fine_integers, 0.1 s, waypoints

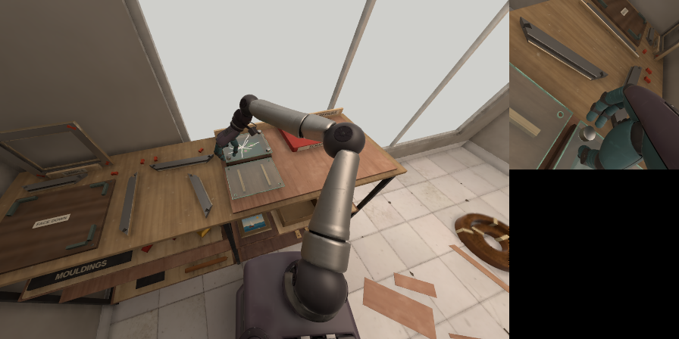R 554 239 72, 0 -1 -100, -33 94 -1, 33, tips 16 23 124, 23 72 125, 6 71 125, -10 41 60, -22 40 54. Base. Camera 20 150 613, 64 -3 -77, -5 -100 0
55362,23914,7180,-5311,30939,-165,3307,1554,2339,12380,2343,7212,12505,570,7081,12459,-973,4145,5967,-2166,3988,5419,0,0,0

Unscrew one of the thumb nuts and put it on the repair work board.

55133,23865,7317,5055,31007,-43,3283,1479,2297,12456,2337,7105,12581,596,7043,12542,-973,4145,6367,-2092,3969,5807,-5,-2,1
